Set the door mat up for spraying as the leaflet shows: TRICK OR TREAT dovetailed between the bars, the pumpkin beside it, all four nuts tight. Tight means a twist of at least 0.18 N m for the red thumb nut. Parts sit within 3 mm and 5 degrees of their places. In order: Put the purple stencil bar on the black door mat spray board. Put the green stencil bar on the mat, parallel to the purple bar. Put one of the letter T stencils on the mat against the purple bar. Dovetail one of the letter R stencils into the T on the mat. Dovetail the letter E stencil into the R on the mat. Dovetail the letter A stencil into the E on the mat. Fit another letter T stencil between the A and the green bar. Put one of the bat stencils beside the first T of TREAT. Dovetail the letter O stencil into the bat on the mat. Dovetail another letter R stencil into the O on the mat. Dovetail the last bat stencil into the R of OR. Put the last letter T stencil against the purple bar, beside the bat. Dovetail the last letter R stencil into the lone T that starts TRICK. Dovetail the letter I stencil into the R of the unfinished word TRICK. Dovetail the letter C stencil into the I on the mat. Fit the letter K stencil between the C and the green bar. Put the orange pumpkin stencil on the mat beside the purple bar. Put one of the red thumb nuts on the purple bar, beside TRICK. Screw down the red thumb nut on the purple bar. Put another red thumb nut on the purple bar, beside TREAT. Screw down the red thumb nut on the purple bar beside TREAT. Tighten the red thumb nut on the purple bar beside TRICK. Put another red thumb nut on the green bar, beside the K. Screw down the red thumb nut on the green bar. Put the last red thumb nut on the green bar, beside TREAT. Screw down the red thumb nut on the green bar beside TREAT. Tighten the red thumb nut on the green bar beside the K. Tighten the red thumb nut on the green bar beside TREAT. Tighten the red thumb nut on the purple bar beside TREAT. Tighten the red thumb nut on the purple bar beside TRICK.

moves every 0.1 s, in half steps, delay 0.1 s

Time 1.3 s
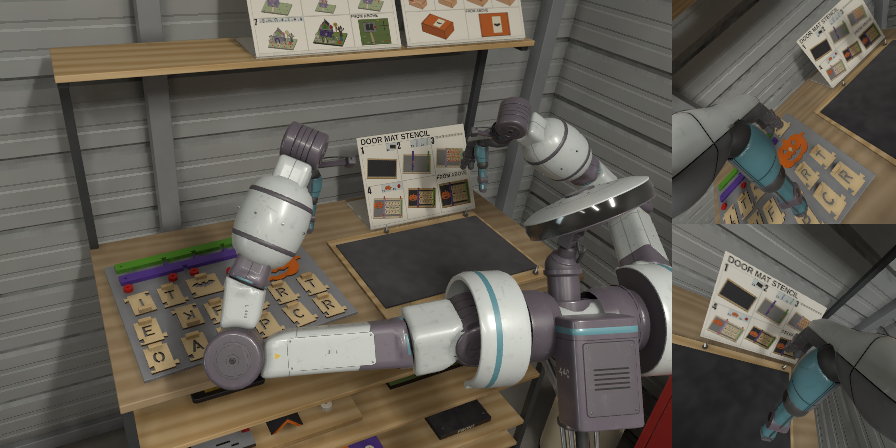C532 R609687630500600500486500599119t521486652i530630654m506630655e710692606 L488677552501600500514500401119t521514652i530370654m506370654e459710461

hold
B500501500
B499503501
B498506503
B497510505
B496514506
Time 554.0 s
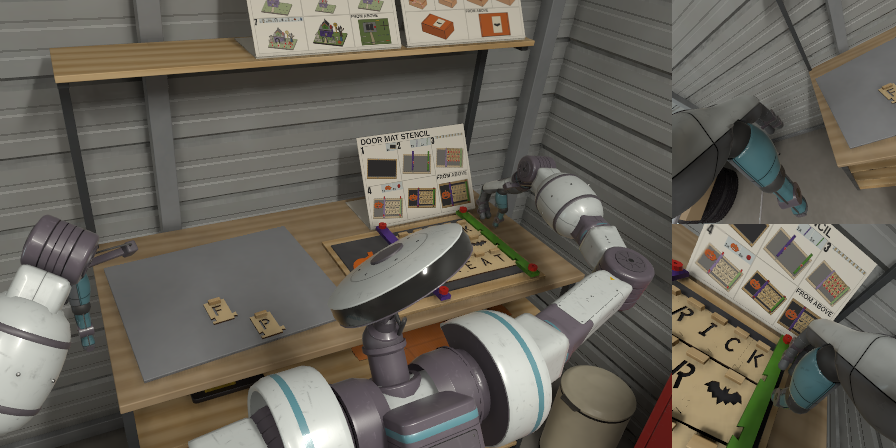C532 R635736655500600499455501589034t522530653i530585654m506585654e671696524 L389677447500600500566500425119t521514652i530370654m506370654e379700347

R453502592502484499500
R460500583502484499500
R464500571503486498500
R475508548503492498500
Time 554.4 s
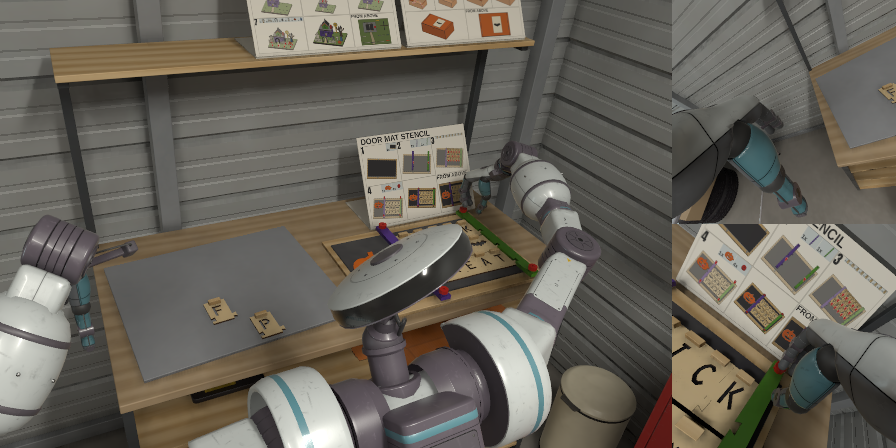C532 R625736674499600499444501583034t522530653i530585654m506585654e647696544 L389677447500600500566500425119t521514652i530370654m506370654e379700347

R487514524
R499510510501500497500
hold
hold
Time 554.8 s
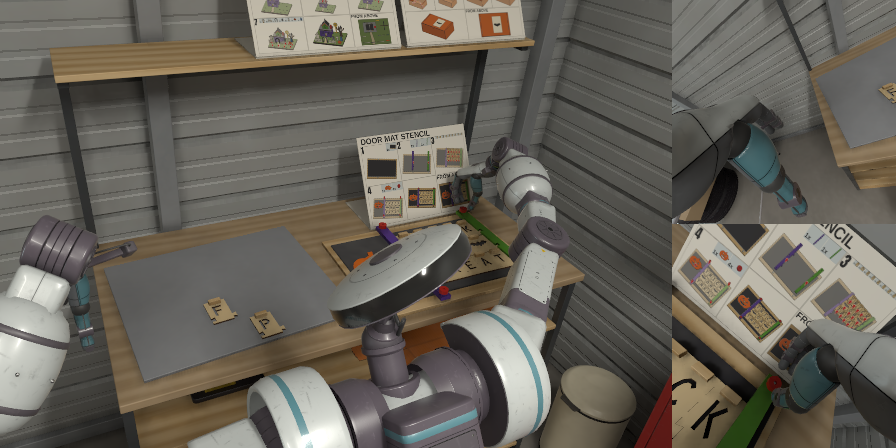C532 R622738681500600499441501581034t522530653i530585654m506585654e634695552 L389677447500600500566500425119t521514652i530370654m506370654e379700347

R502500499502500499500
hold
hold
R500502500t500502500i500499500m500499500
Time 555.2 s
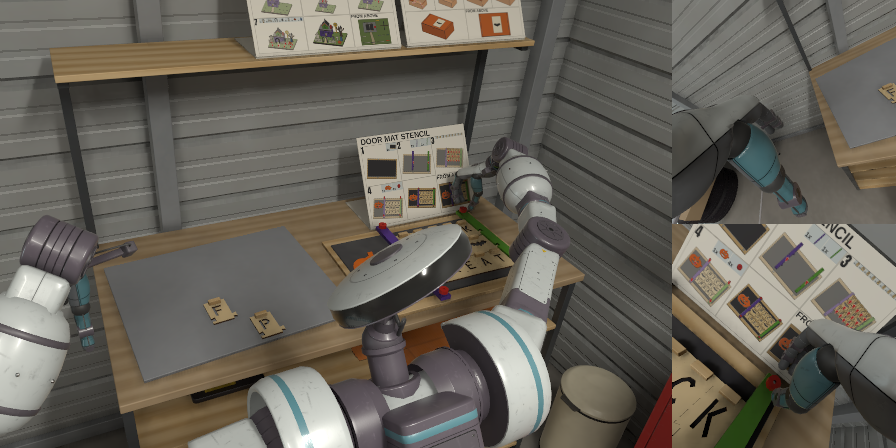C532 R622738681501600500441500581034t522530653i530585654m506585654e635695551 L389677447500600500566500425119t521514652i530370654m506370654e379700347

R499506498t500503500m500499500
R497508495500502500500t500507499i500497500m500498500
R499508494500504500500t500501500i500500501m500500501
R500508493500504500500i500500501
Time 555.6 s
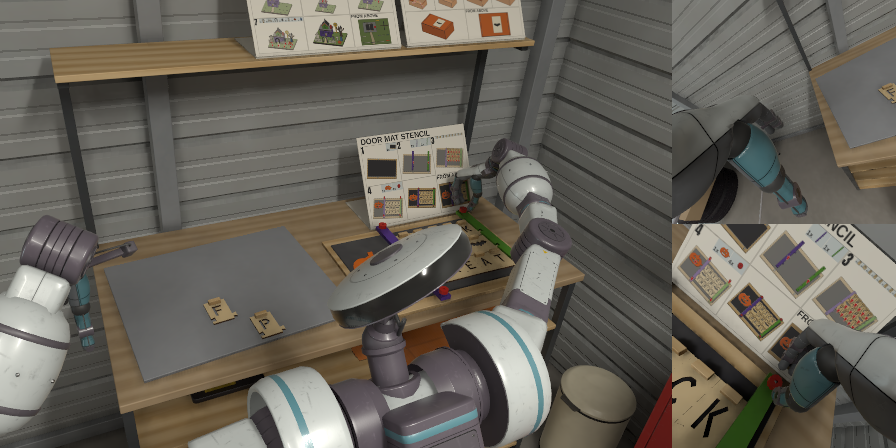C532 R621739680501600500441500581030t522533653i530584654m506584654e636696550 L389677447500600500566500425119t521514652i530370654m506370654e379700347

R498508492501504502500t500497500
R496510493i500500499e522500489
R499510494500502500500m500499499
R499506494500504500500
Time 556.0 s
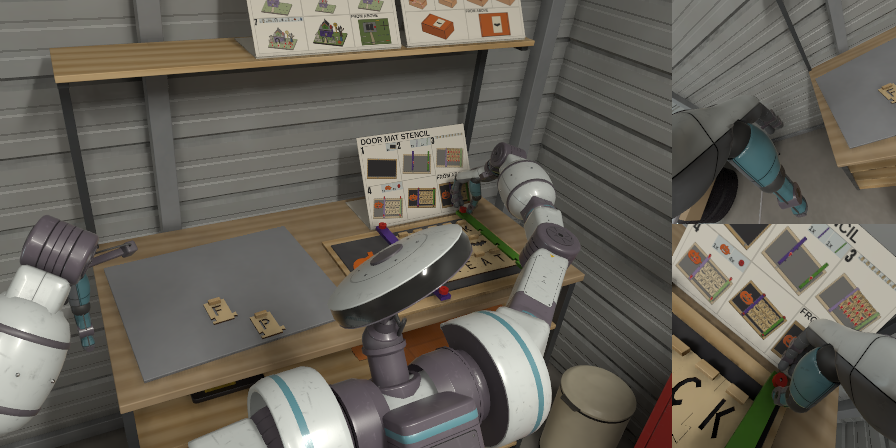C532 R621741679500600500443500582031t522532653i530584655m506585655e641697548 L389677447500600500566500425119t521514652i530370654m506370654e379700347

hold
hold
R500502500
Rt500503500i500497500m500496500
Rt500507500i500493500m500493500
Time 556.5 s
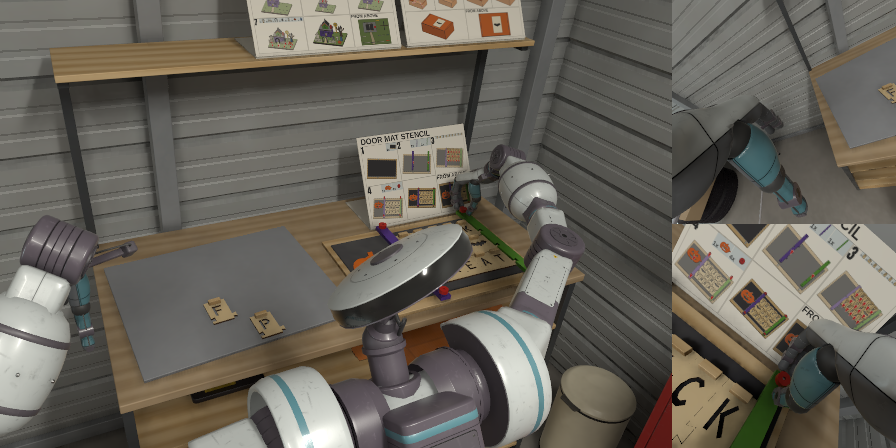C532 R621741678500600500445500583031t522532653i530584654m506583654e643697547 L389677447500600500566500425119t521514652i530370654m506370654e379700347

Rt500510500i500490500m500490500
Rt500510500i500491500m500496500
Rt500503500i500502500m500495500
Rt501506498i500496498m500499499
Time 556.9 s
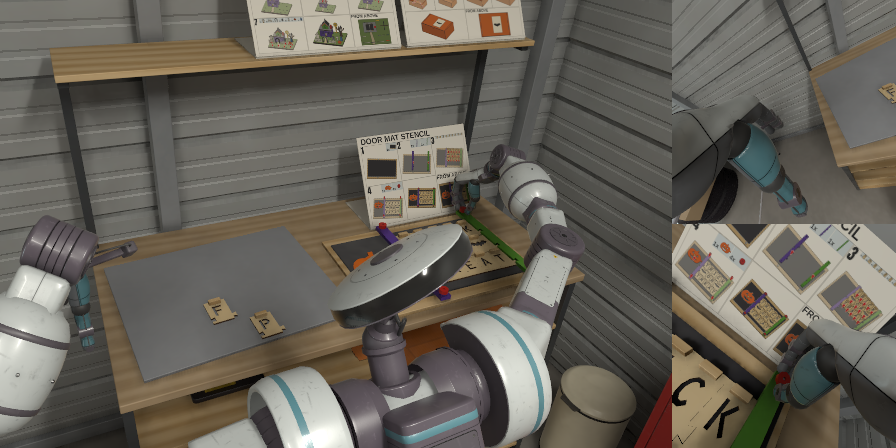C532 R621741678500600500445500583017t521538653i530577655m506575654e643697547 L389677447500600500566500425119t521514652i530370654m506370654e379700347

Rt502515495i499489496m500496498
Rt503524491i499482494m500493496
R501502502500512500500
R501502502500528500500t503524491i500482494m500493497
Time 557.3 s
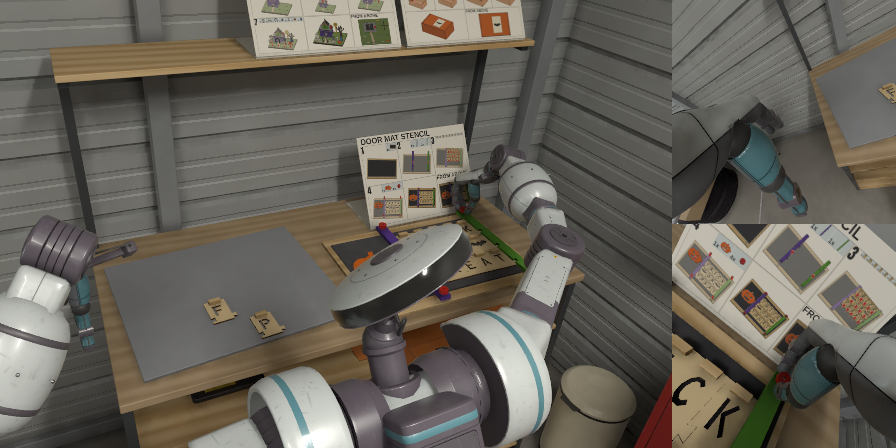C532 R621742678500600500446500584014t522540653i530577654m506574653e643697547 L389677447500600500566500425119t521514652i530370654m506370654e379700347

R501502502502538499500
R501502502502540499500
R501502502501540502500m501494498
R501500502501538502500
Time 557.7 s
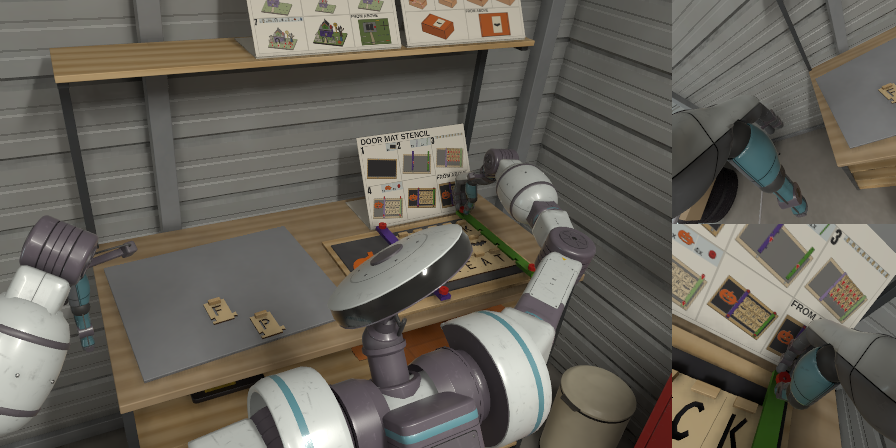C532 R621742678501600500470500595013t520541652i531576654m505573653e649697544 L389677447500600500566500425119t521514652i530370654m506370654e379700347

R501502502502538499500
R501502502502540499500
R501502502500540500500e500488500
R501502502499538498500
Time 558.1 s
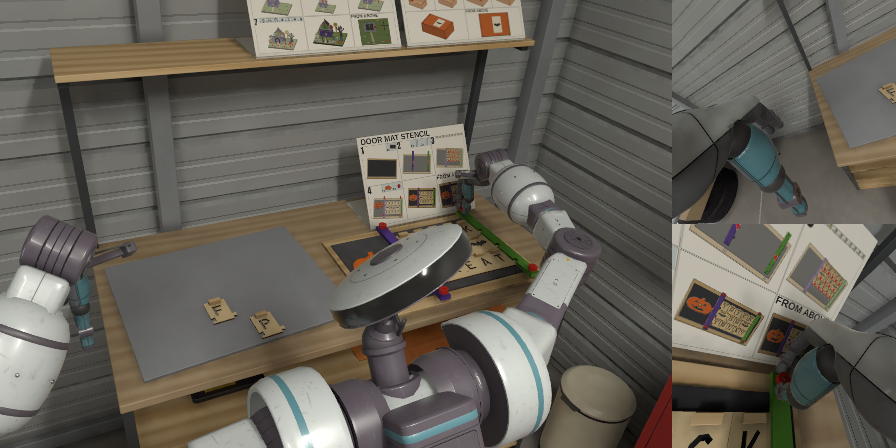C532 R620742678500600501499499600013t519541652i532575654m506573654e651696542 L389677447500600500566500425119t521514652i530370654m506370654e379700347

R501502502499538498500
R503502501500540500500t507524491
R503502501500540500500
R503500501499540498500
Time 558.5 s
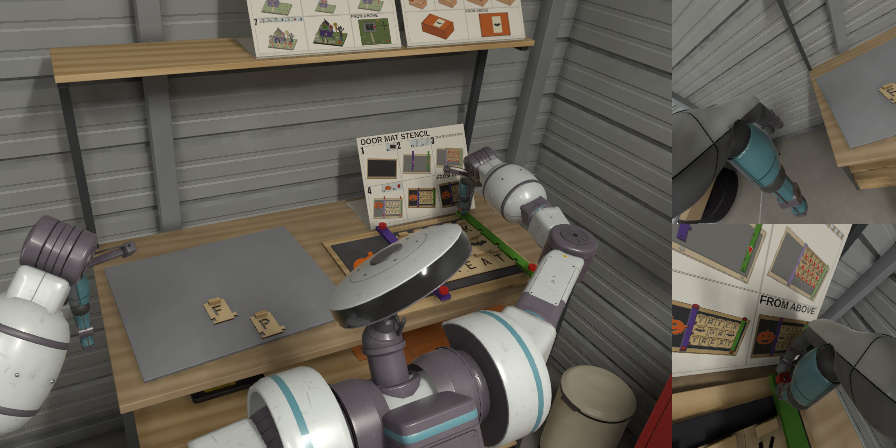C532 R620742678500600501527500596013t520540652i532575654m506573654e650694543 L389677447500600500566500425119t521514652i530370654m506370654e379700347

R501500502499538498500
R501500502499538498500
R503500501499540498500e470490516
R503500501499538498500
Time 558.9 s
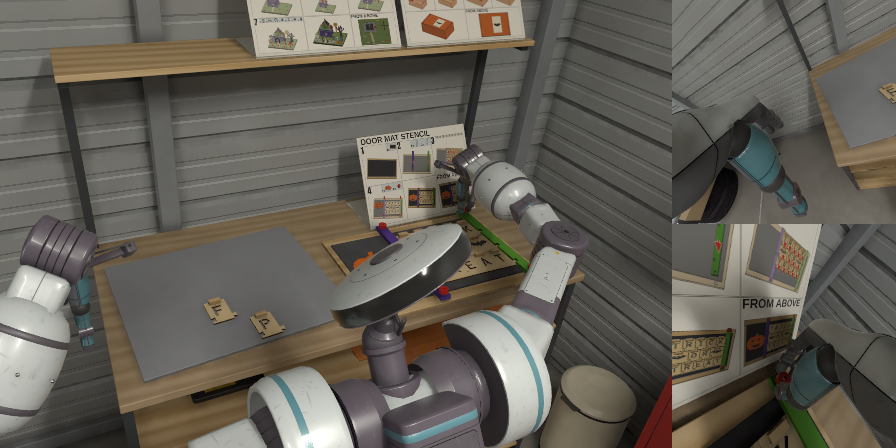C532 R620742678500600500554500584013t520540652i532575654m506573653e645694546 L389677447500600500566500425119t521514652i530370654m506370654e379700347

R503500501499526498500
Rt507525491
R503500501500502500500
hold
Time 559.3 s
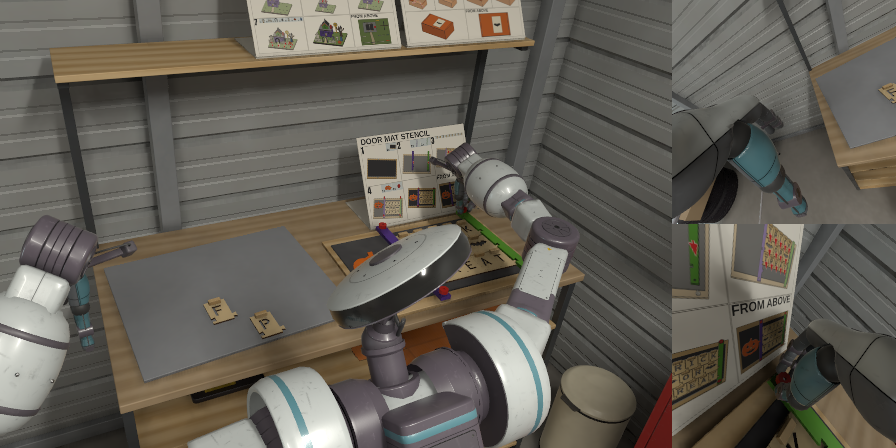C532 R620742678500600500566499575013t520540652i532575654m506573653e641693548 L389677447500600500566500425119t521514652i530370654m506370654e379700347

R500500500
hold
hold
hold
Rt508525491
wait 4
Rt504514496i498491497m500497499
R503500501t500501500i500499500m500499500
Rt500499500i500501500m500501500
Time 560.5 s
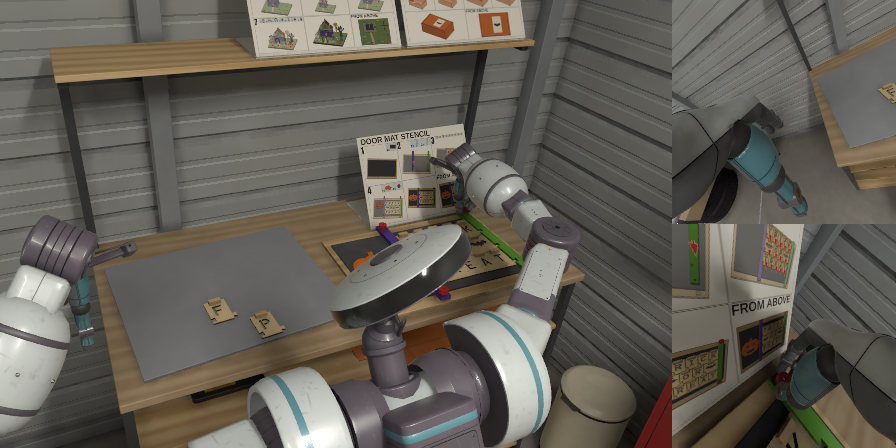C532 R620742678500600501566499575014t521540652i531575654m506573654e641693548 L389677447500600500566500425119t521514652i530370654m506370654e379700347

hold
Rt501500500i500501500m500502500
Ri500501500
Rt501497500i500504500m500505500
Rt501494500i499507500m500508500
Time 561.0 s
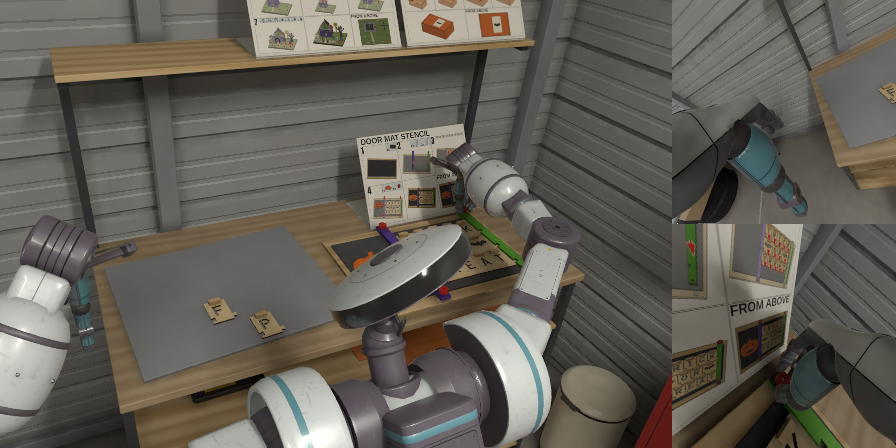C532 R621742678500600500566500575019t521537653i532577654m506575654e641693548 L389677447500600500566500425119t521514652i530370654m506370654e379700347

Rt501493500i498507500
R500500500t500497500i499503500m500505501
R500500500500484500500i499500500
R500500500500450500500t500501500
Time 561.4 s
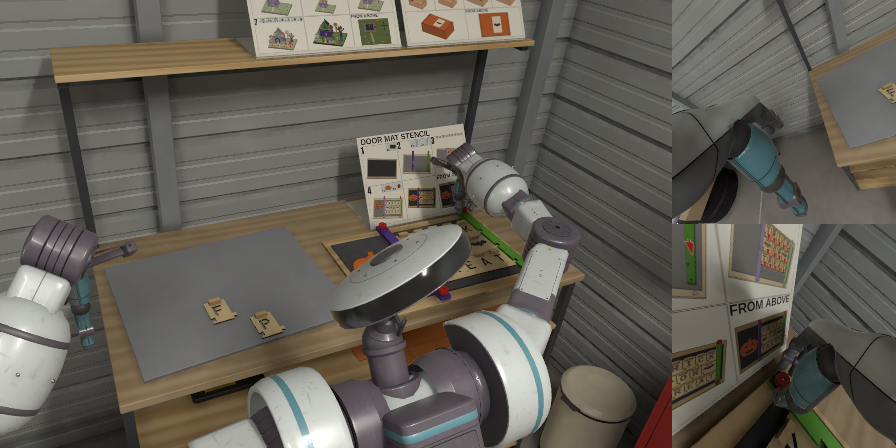C532 R621742678500600500566500575032t521531653i530584654m506583654e641693548 L389677447500600500566500425119t521514652i530370654m506370654e379700347

R502500499500424500500
R503500498500418500500
R502500499501420502500e532506480
R500500500499424503500
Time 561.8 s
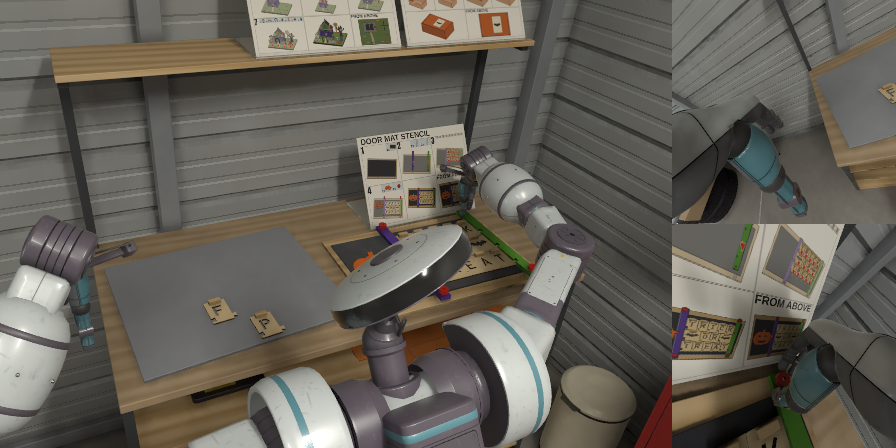C532 R621742678502600500525500597031t521532653i530583654m506584655e649695543 L389677447500600500566500425119t521514652i530370654m506370654e379700347

R503500501499428503500
R500502500499430503500
R500502500501430502500
R500500500501438502500
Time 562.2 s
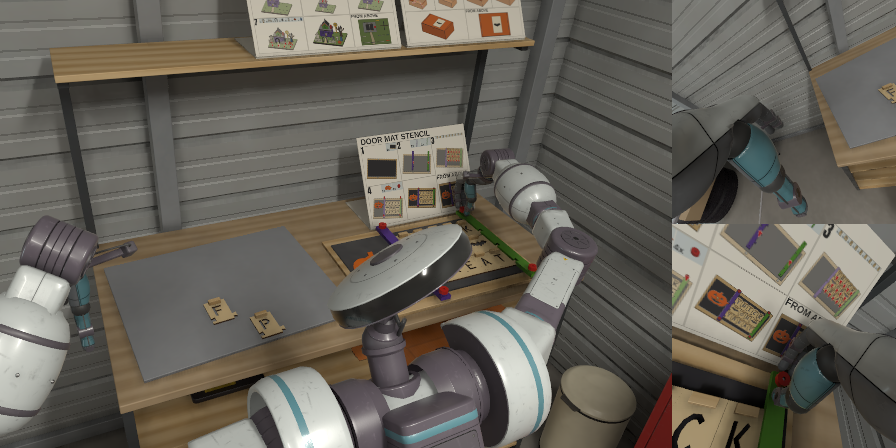C532 R621742678501600500471501596031t522532653i530583654m506584655e649697543 L389677447500600500566500425119t521514652i530370654m506370654e379700347

R500502500499464503500
hold
R503502501
Rt499501501
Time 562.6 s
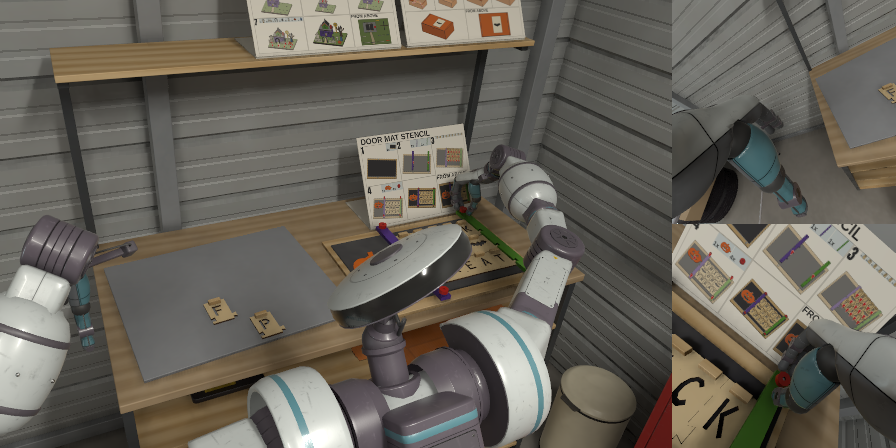C532 R621742678500600500444500583031t522532653i530583654m506584655e643698547 L389677447500600500566500425119t521514652i530370654m506370654e379700347

hold
R500502500
hold
hold
R500502500502500499500t500504500i500498500m500497500
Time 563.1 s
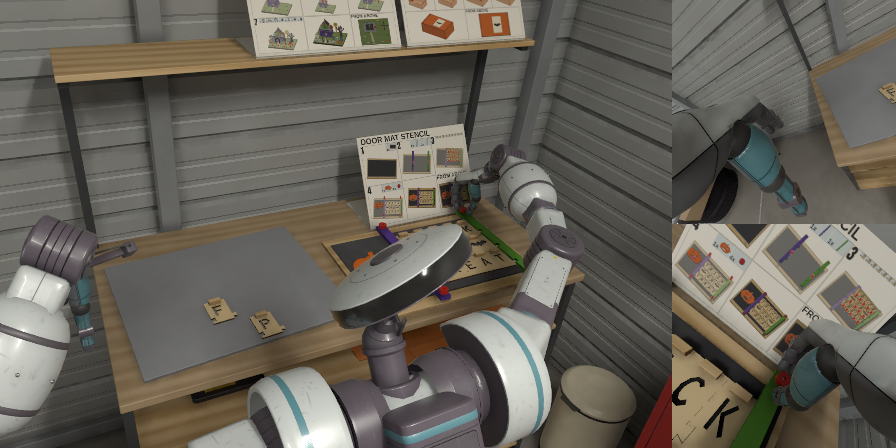C532 R621741678500600500445500583030t521533654i530583654m506584655e643698547 L389677447500600500566500425119t521514652i530370654m506370654e379700347

Rt500506500i500495500m500494500
Rt500507499i500492500m500491500
Rt500507499i500496500m500495500
Rt500506500i500501500m500494500
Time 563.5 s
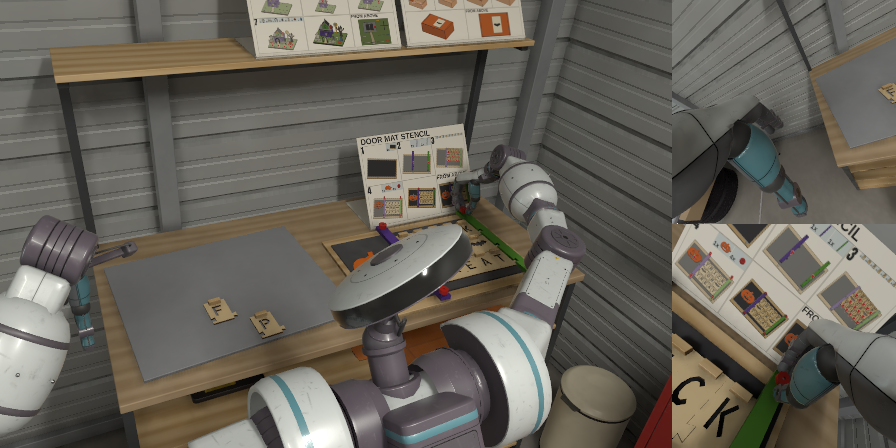C532 R621741678501600501445500583020t521537654i530579655m506577655e644698547 L389677447500600500566500425119t521514652i530370654m506370654e379700347

Rt500503499i500498499m500499499
Rt501513496i500491497m500496498
Rt502522492i499484495m501493496
R500502500500504500500t503523492i499484495
R500502500500518500500t503525491i499483495m501492497e520492487
